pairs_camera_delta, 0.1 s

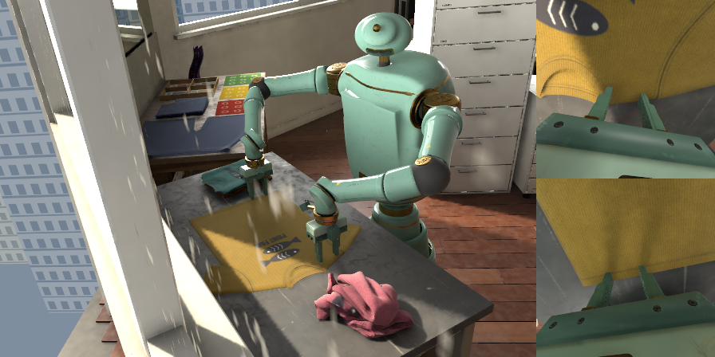R -35 57 1723, 8 88 47, -88 29 -38, 46. L 176 223 1373, 9 88 46, 88 -29 38, 46. Base. Camera 1676, -8 -88 -47

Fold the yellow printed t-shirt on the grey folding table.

R: position x=+0 y=+1 z=+1 | L: position x=+0 y=+1 z=+1
